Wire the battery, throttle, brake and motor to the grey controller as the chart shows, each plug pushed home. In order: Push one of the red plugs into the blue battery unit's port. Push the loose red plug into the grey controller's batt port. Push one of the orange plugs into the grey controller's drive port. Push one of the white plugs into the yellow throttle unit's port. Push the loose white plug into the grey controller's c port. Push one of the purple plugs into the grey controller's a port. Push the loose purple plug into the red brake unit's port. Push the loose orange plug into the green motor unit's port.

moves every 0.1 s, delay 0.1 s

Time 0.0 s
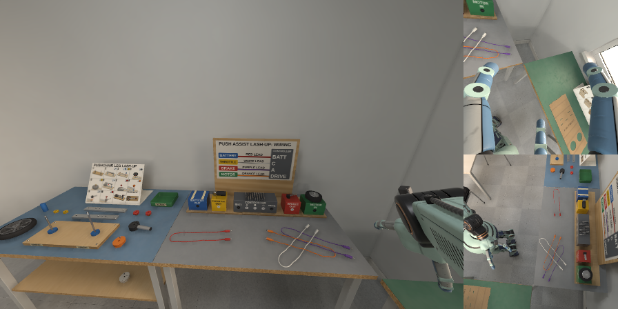C520 R618582321563567538561487421142t500418647i571541647m429541647e526519231 E479520

hold
B503501495
B510503484
B520506468
B529509453
B537511442
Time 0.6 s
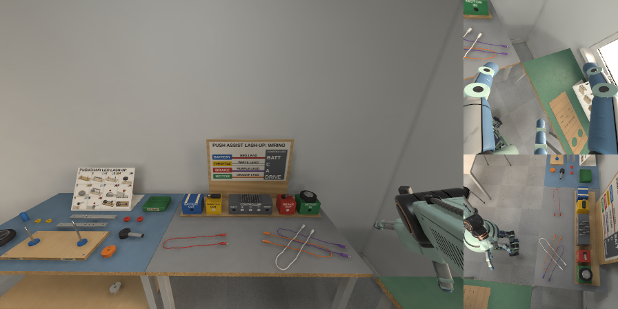C520 R618582321563568538561488421142t500418647i571541647m429541647e527519230 E479520

B541511436
B543512431
B542512433
B539511437
B533509446
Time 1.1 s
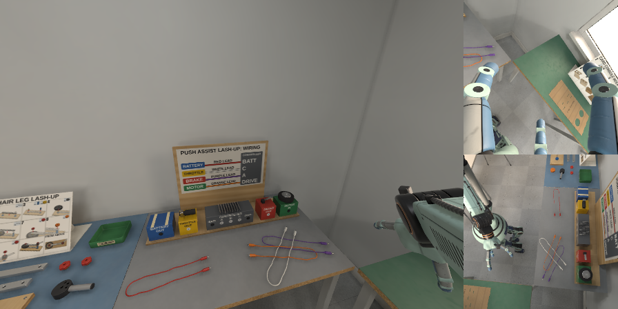C520 R618582321563568538561488421142t500418647i571541647m429541647e526519231 E479520

B526507458
B517505472
B507502489
hold
hold
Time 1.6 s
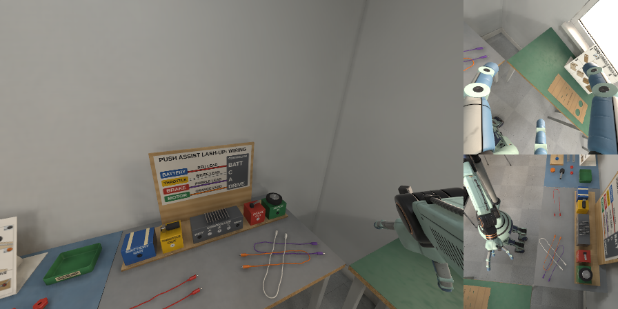C520 R619582321563567538560487421142t500418647i571541647m429541647e527519230 E479520

hold
hold
hold
hold
hold
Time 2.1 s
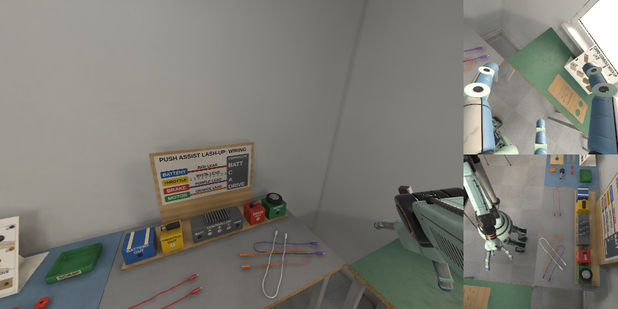C520 R618582321563567538560488421142t500418647i571541647m429541647e526519231 E479520

E503506
E506513
E507514
hold
hold
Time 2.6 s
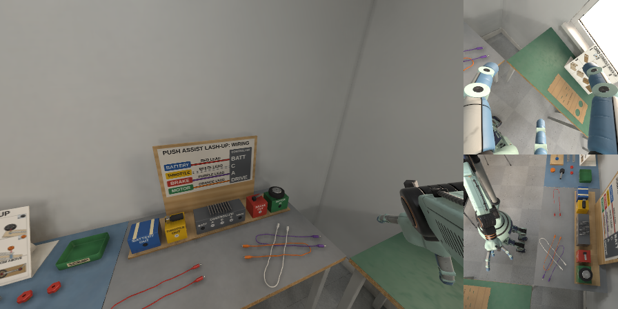C522 R621581318564567537559488420142t500418647i571541647m429541647e526518231 E480523

hold
hold
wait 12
R491504502497496500500t500512500i490494500m510494500
R481509505494491500500
R473513507492486499500t500510499i491495499m509495499
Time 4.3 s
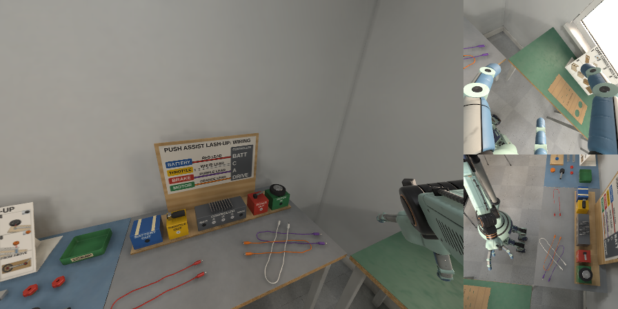C523 R618582318563569537562485423133t500425647i565537647m435537647e526518230 E481523

R467517509489481498500t500506499i491495499m509495499
R463519510486478498500t500506500i490495500m510495500
R460519511485476497500t500506500i490494500m510494500
R460520512484474497500t500506500i489494500m511494500
R462519511484473496500t500507500i490494500m510494500
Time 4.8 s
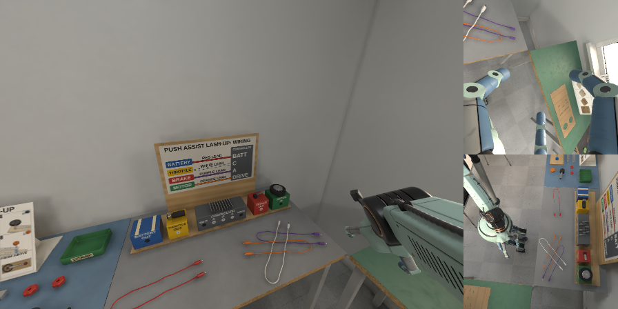C523 R599591323551575542584466458103t500437647i550529647m450529647e532518222 E481523

R464518510484474496500t500508500i490494500m510494500
R466517510484474496500t500509500i490494495m510494495
R467517510485474495500t500509500i490494491m510494491
R467517510485473495500t500509500i488493487m512493487
R468516509485473495500t500511496i490494491m510494491
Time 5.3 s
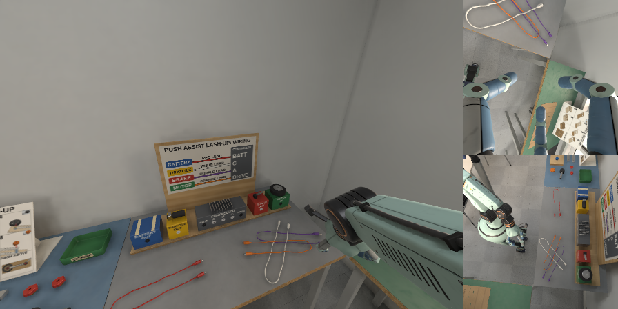C523 R581600328540582541588453508071t500449647i535520642m465520642e542516223 E481523

R469515509485474494500t500512492i490494495m510494495
R470515509485474494500t500512489i491495499m509495499
R470515509486474494500t500513490i495497499m505497499
R470515509486474494500i496498500m504498500
R470515508486474493500t500507498
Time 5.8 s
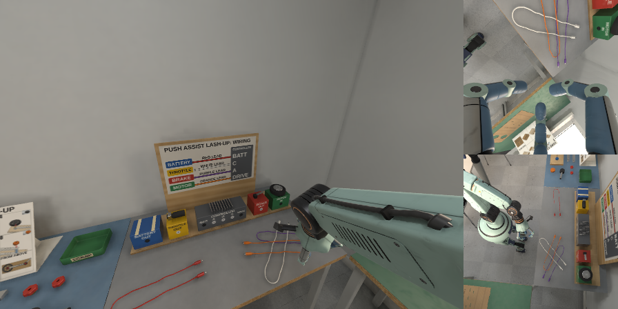C523 R562609333531589533560454565035t500470634i520511633m480511633e549514234 E481523

R471515508487474493500t500505500i498499500m502499500
R471514509487473493500t500505500
R470515509486473493500
R470515508486474493500t500504498i497498498m503498498
R470515508487474493500t500500499i499500500m501500500
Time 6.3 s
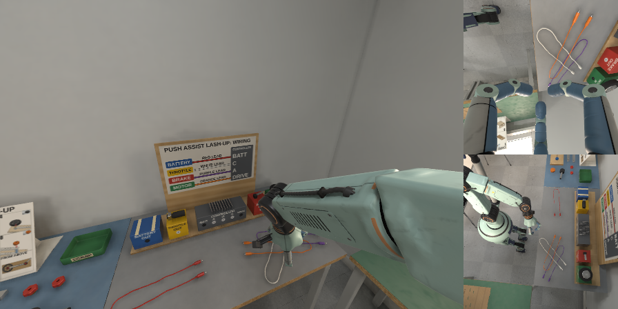C523 R546617337530592525512470595026t500478633i518510633m482510633e549514250 E481523

R470515508488474493500t500501500i501500500m499500500
R469515509488473492500i501501501
R469516509487473492500
R469516508487474493500
R468517509488474493500
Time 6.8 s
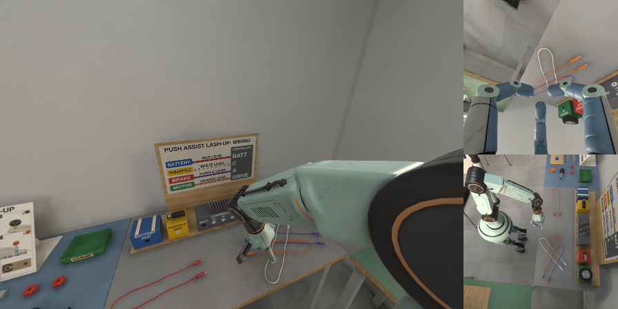C523 R530626342534592518461496592025t500479632i518510633m482510633e542517266 E481523

R467517509488473492500
R466517509488473492500
R465518510488473493500
R464519510488474493500
R462519510488473492500
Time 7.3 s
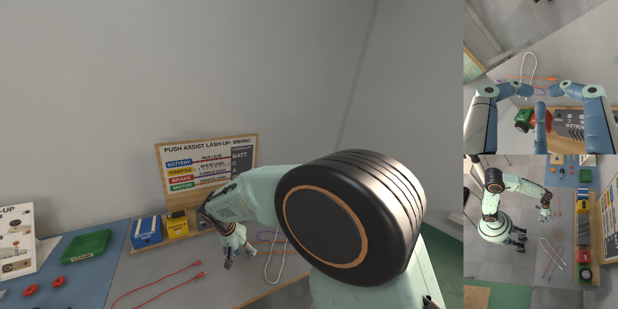C523 R511635347539591515423524559025t500479632i518510633m482510633e529525281 E481523

R460520510489473492500
R458522510489473493500
R456524511489473493500
R453525513490473493500
R451527513490473494500
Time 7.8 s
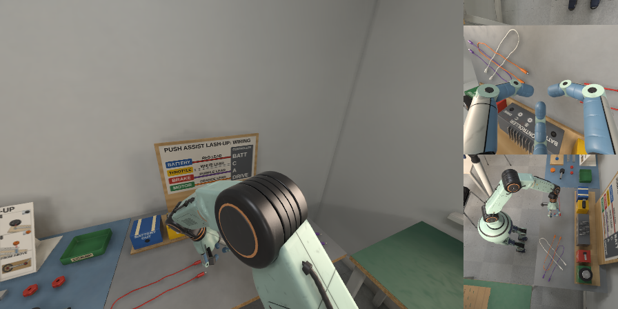C523 R488647352545588517411545507025t500479632i518510633m482510633e512539293 E481523

R450528513491475495500
R452528513494478496500
R457528511496482497500
R466526508497487498500
R480522506498493499500
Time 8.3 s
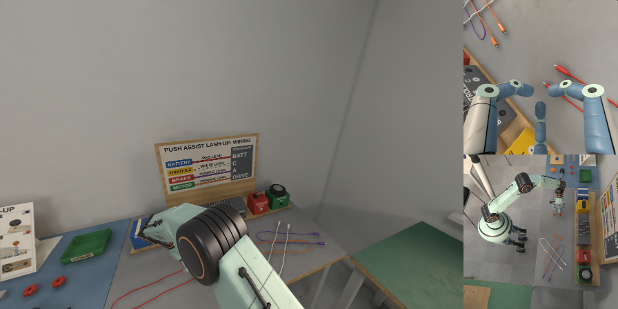C523 R462662359546586523422551465025t500479632i518510633m482510633e493560299 E481523

R491517503499497499500
R497510501
R500505500
hold
R500500501
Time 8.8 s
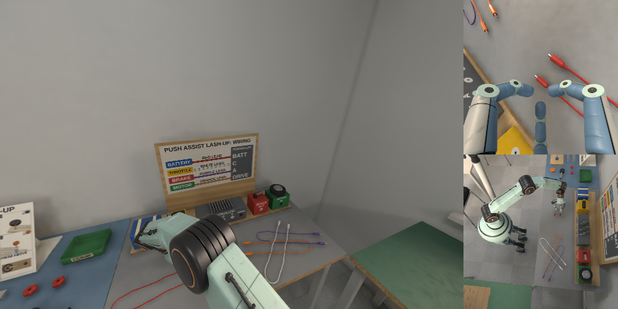C523 R458669360546586524424552461025t500479632i518510633m482510633e488569301 E481523

hold
R500500500
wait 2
R505507503
R509514507500501500500
R511516508500502500500
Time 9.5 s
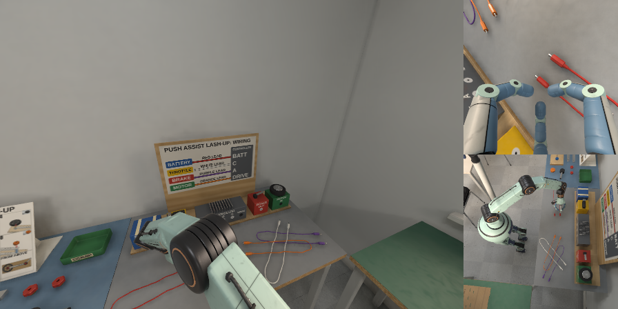C523 R459670361546586524424552461025t500479632i518510633m482510633e488569302 E481523

R511515508500502500500
R506512504
R501508501
R500504500
hold
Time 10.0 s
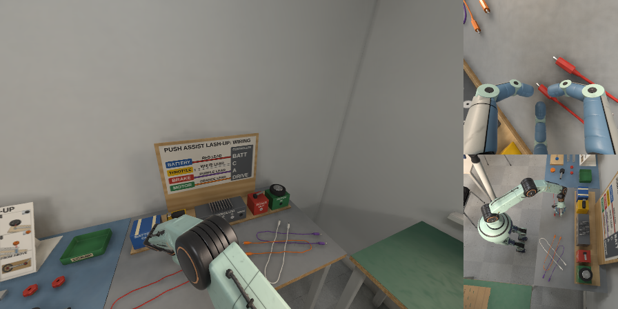C523 R463677364546586523423552462025t500479632i518510633m482510633e489573304 E481523

hold
hold
R500501500
R500503500
R500505500
R500505500
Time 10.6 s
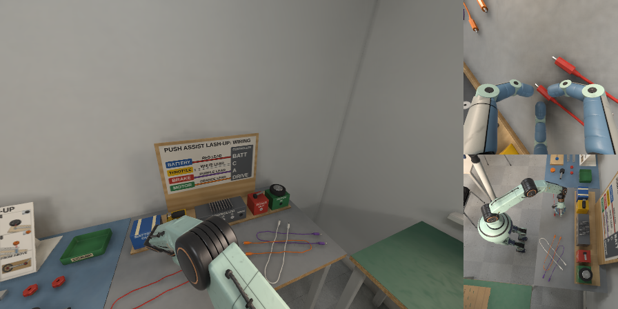C523 R463678364546586523423552462025t500479632i518510633m482510633e489574305 E481523

R500504500
R500504500
R500504500
R500503500
R500500500
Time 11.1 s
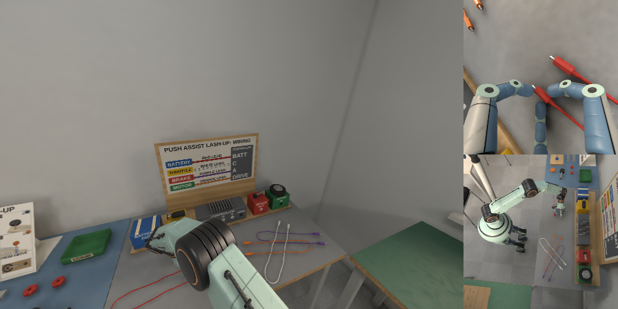C523 R463680364546586523423552462025t500479632i517510632m482510632e488576305 E481523

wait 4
Ri501500500
Rt500505500i496498500m504498500
Ri496497500
R500500499t500505500i496497500m504498500
Rt500504500i495497500m504498500
Rt500504500i495498500m504498500
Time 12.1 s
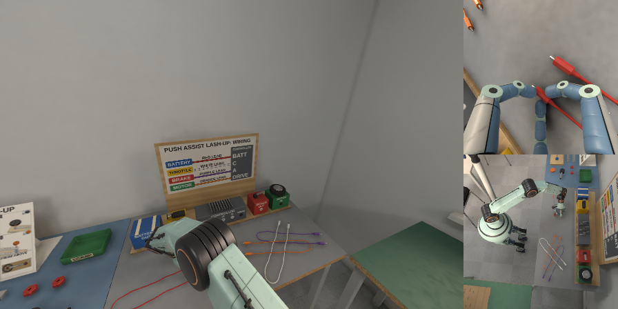C523 R463680364546586523423552462016t500484632i514508633m485508633e488575305 E481523

Rt500499500i495498500m505498500
Rt500500499i498499498m502499498
Rt500502498i495498496m505498496
Rt500503498i494498495m506498495
hold
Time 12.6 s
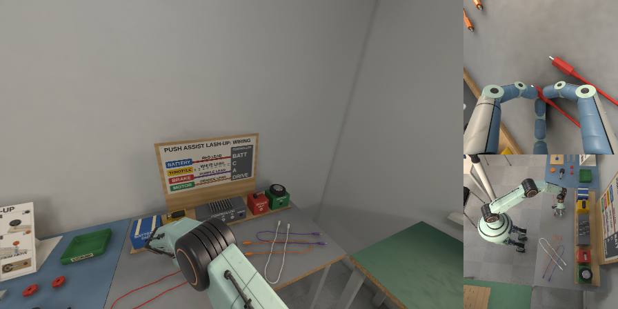C523 R463680363546586523423552462012t500486632i512506633m487506633e488575305 E481523

hold
R500497500500501501500t500502500i493498495m507497496
R500492500t500503499i491497493m509496494
R500485500501500501500i490496493m510496493
R499480500502498501500i489496492m511496492
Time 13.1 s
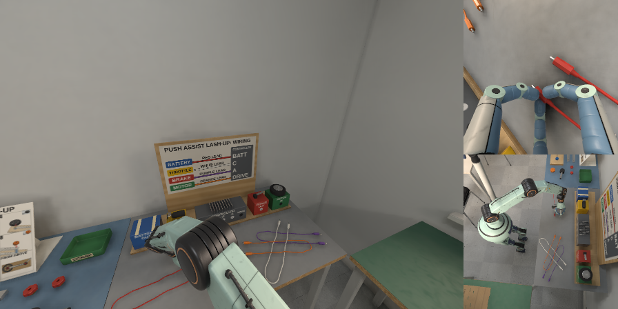C523 R463679363546586522422551463010t500489630i512505633m487506633e489574305 E481523

R493473499504493500500
R486469498506487499500
R476474497508480498500i488498492
R468483496509475497500
R465490496509474497500m511497492
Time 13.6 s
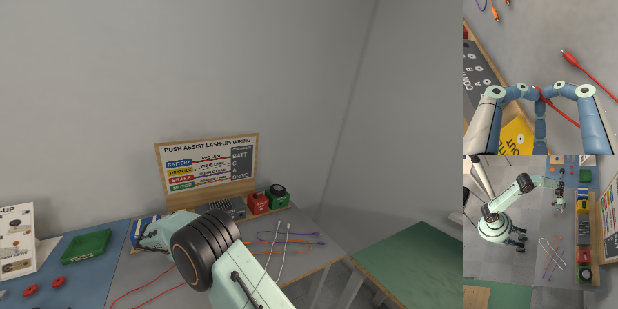C523 R457665363540583539431555453009t500490630i512504632m487506632e489563298 E481523

R466494497508474496500
R468497497508474496500
R468498496508473496500m512497492
R466499497508473495500t500501500
R466500498507473495500i487499492
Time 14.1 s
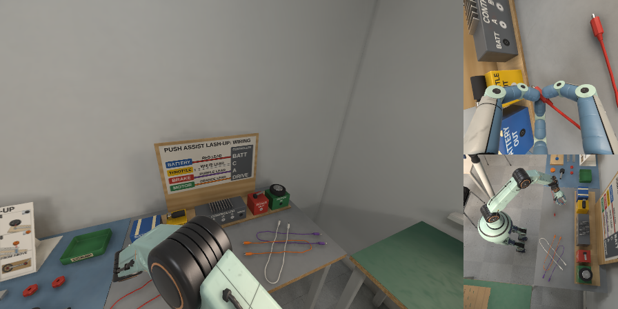C523 R438661362519573566464568436009t500490630i512504632m487506632e485560290 E481523

R465501498507473496500
R464501500507473496500
R460504503507473496500t500500501
R458507506508474497500i487499492
R465512513507479498500
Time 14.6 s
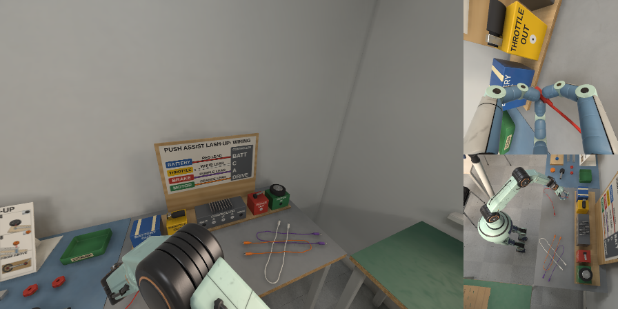C523 R416662362488563577504578437008t500490630i512505632m487506632e482563288 E481523

R475516519505486499500
R486515519504493500500
R493511515i487500492m512497492
R497507509501501501500
R500504504
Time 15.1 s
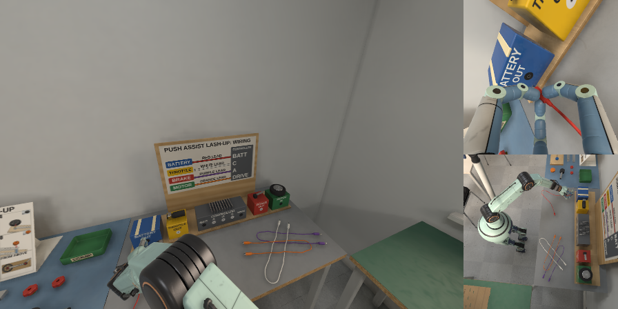C523 R403668370472557578520582447009t500490630i512505632m487506632e479575292 E481523

R500501502500500501500t500499501
hold
hold
hold
hold
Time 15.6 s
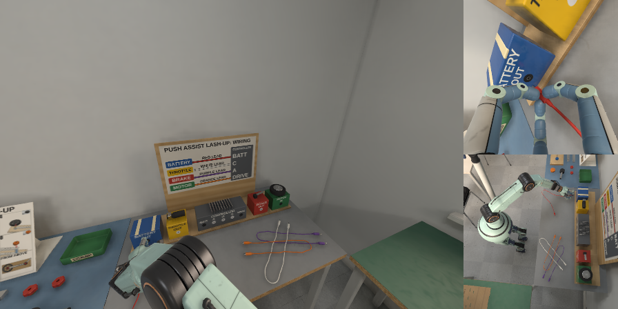C523 R403669371472556578519583447009t500489630i512505632m487506632e478576293 E481523

R499501503
R498501506
R497501508
R497501508m512498492
R497501507
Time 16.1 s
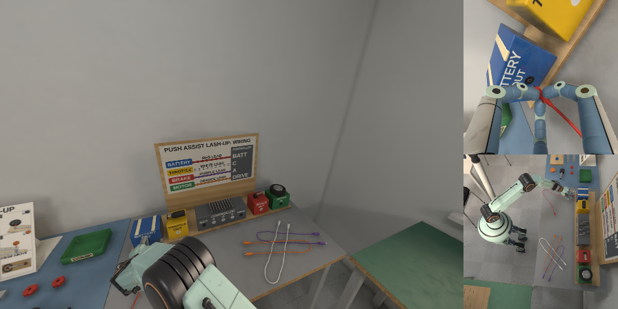C523 R402669373472556578518583447009t500489631i512505632m487506632e478578294 E481523

R497501507
R497501506
R497502504
R498501503
R498501503
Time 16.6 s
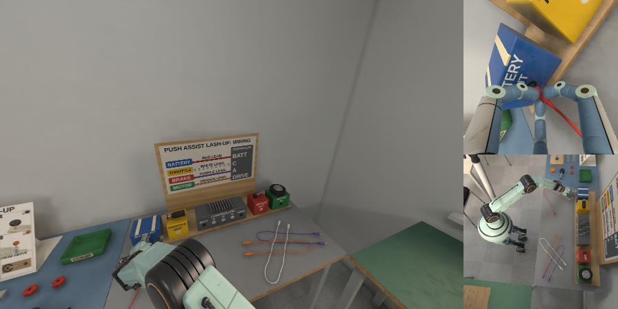C523 R401670377472556578518583447009t500489631i512505632m487506632e478581295 E481523

hold
R499500502
hold
Rm513497491
hold
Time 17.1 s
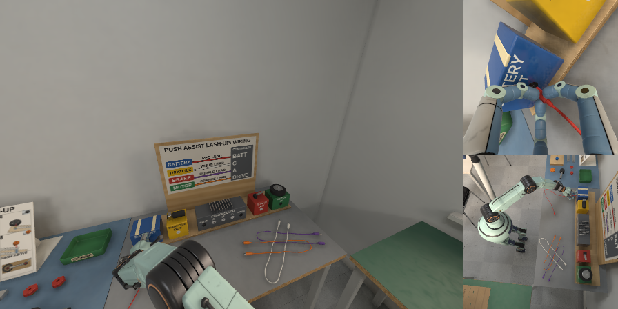C523 R400671378472556578519583447009t500489631i511505632m487507632e478582295 E481523

hold
hold
R500499500505500502500
R500498500511500504500
R499497500512500504500t500503497i490495493m510495493
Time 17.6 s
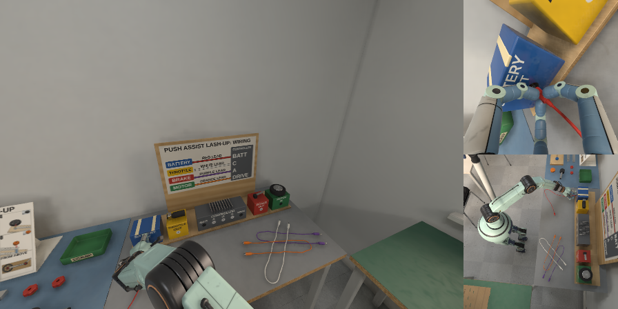C523 R400670378471554579517584449010t500489631i511505633m487507632e477582295 E481523

R500500500499500500500
hold
Ri490497493
Rt500501500
hold
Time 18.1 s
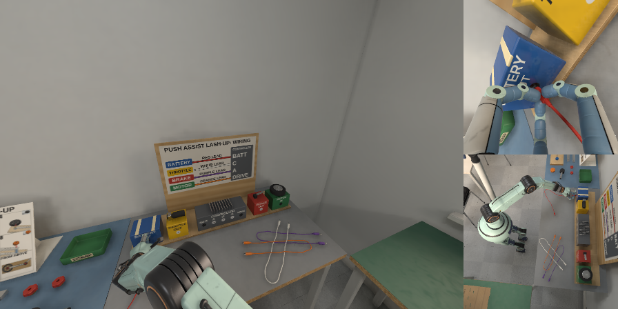C523 R400670378471550582516587453008t500491629i512503632m488506632e477583295 E481523

hold
R500500499505500501500
R499499498511500503500
R498498498510500503500i489498493
hold
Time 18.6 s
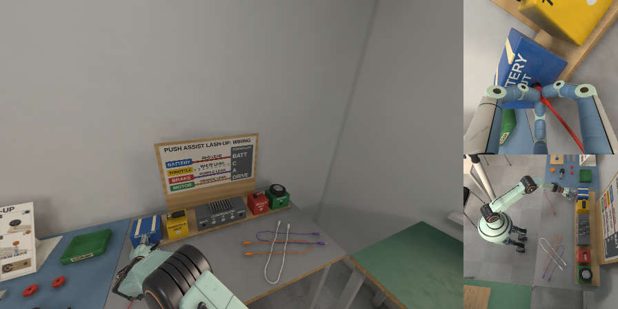C523 R400670377469541586514591461008t500491629i512503632m487506632e476585294 E481523

hold
hold
Rt500502499
Rt500506496i484495487m516493488
R499501501t500508494i481493484m518492485
R499501503
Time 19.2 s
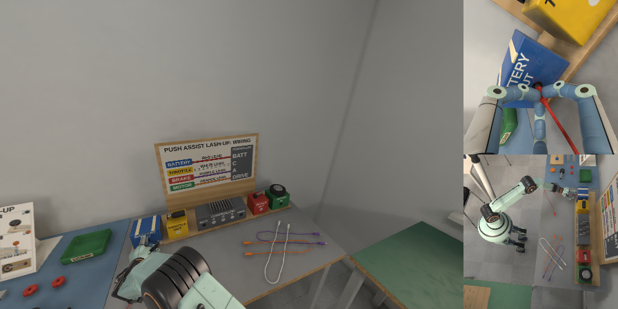C523 R400669377469539587513592463007t500491629i512504632m487506632e476585294 E481523

R498500504t500507495m519491485
R498500506
R498500507
R497499507
R497499508
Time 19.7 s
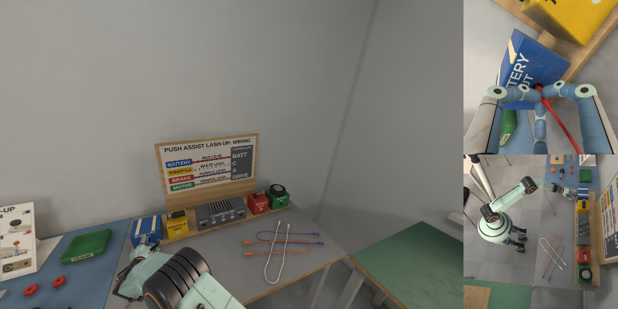C523 R399670379469539587513592463007t500492628i512504632m487506632e475587295 E481523

R497499509
R497499510t500504499i480493484
hold
hold
Rt500503501i479493483
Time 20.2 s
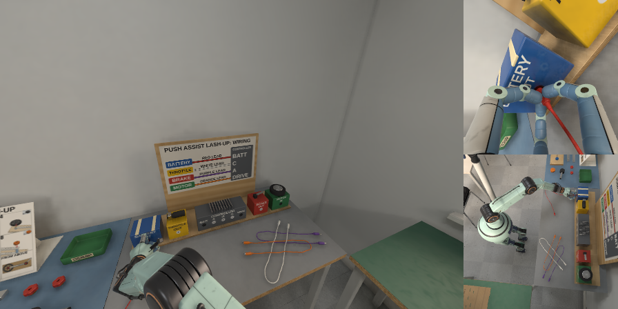C523 R398669380469540587513592463006t500493626i512504632m488507632e475588295 E481523

R499500504
R501500499501500500500
R501500497m519489483
R501500497
Ri479494481
hold
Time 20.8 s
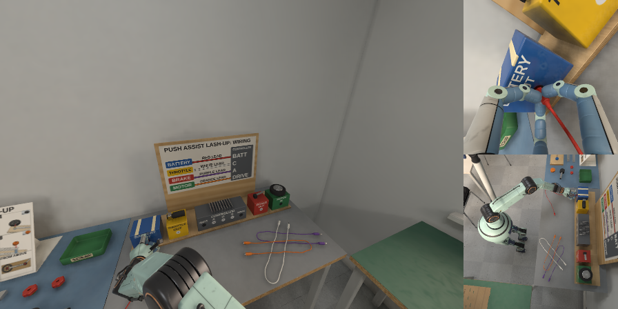C523 R399669379469539587513592463006t500493627i512503633m487506632e476587294 E481523

hold
R500500500
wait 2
Rt500503500i478495480m520490482
Rt500502500i486495489m513494490
R500500499t500501500i497499498m503499498
Rt500498500i502501500m499501500
Rt500496500i503502500m497502500
Rt500492501i508506500m494504500
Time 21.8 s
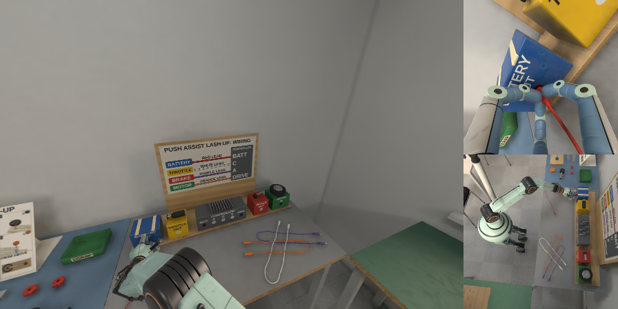C523 R399669379469539587513592464007t500493627i513503633m487506633e476587295 E481523

Rt500491503i507507499m494504500
Rt500493504i503505500m497502500
Rt500495503i500502500m500501500
Rt500497502
hold
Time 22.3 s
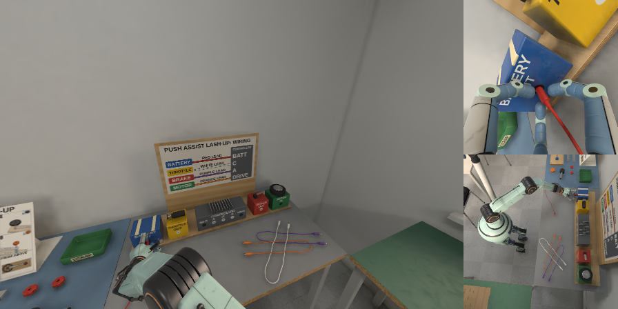C523 R399669379469539587513592464025t500481632i519510633m482511632e476587295 E481523

R500499499
R502497495
R503493491499499499500
R505489487498498498500
R507485481497498498500
R510481473496500499500
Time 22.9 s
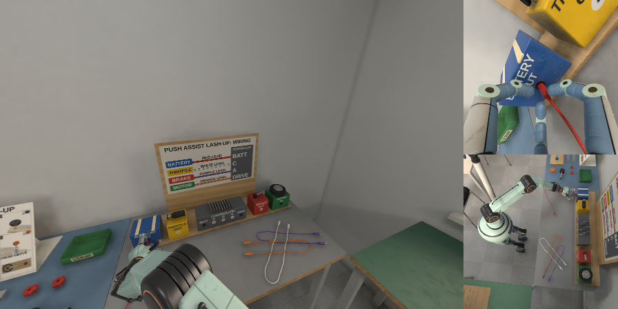C523 R400666375468540586515592463025t500480632i518510633m482511632e477581293 E481523

R517480468494506500500
R532485470490514501500
R544492475488521503500
R548496482487526505500
R545500487487528505500
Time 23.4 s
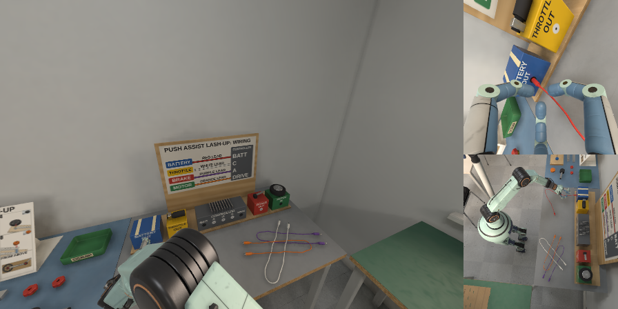C523 R415658361482552584505586449025t500480632i518510633m482511632e481563286 E481523

R541502490488529505500
R540502492489530505500
R539502493489529505500
R539503493488529505500
R538504494488529505500
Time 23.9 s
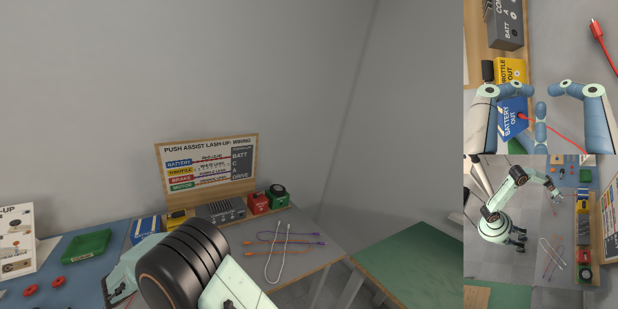C523 R437659355514567573470573439025t500480632i518510633m482511632e486556286 E481523

R539505495488530505500
R540508495488529504500
R538514495488527503500
R530523496489524502500
R519528498491518500500
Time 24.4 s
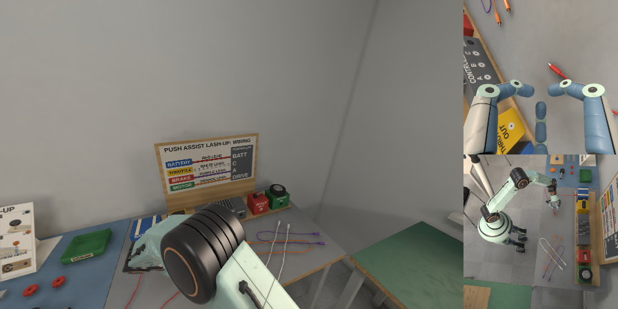C523 R461663351540583539431555453025t500480632i518510633m482511632e492554292 E481523

R508524499494509499500
R502517500497504499500
R500509500
R500504500
hold
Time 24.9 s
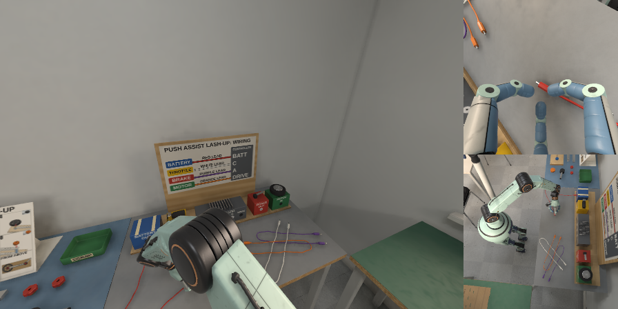C523 R466674350546586524424552461025t500480632i518510633m482511632e490562298 E481523

hold
hold
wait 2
R500501500500498500500
R501503500500495500500
R501504500500493500500
